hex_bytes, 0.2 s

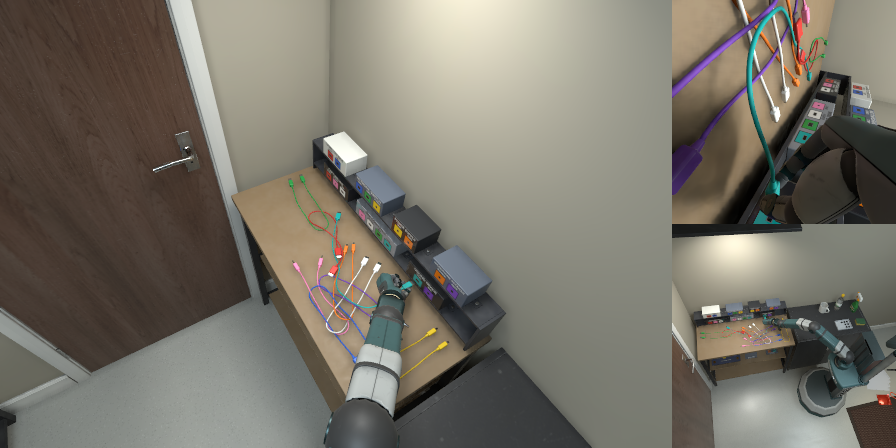R 220 916 552, 72 57 40, -51 3 86, 4, tips 16 32 123, 16 58 125, 7 45 62. Base. Camera 977, 2 76 65, 100 -3 0

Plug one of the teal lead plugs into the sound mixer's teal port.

7F87FF80D7FB7FD822FFF800800800800800800800800800800800800
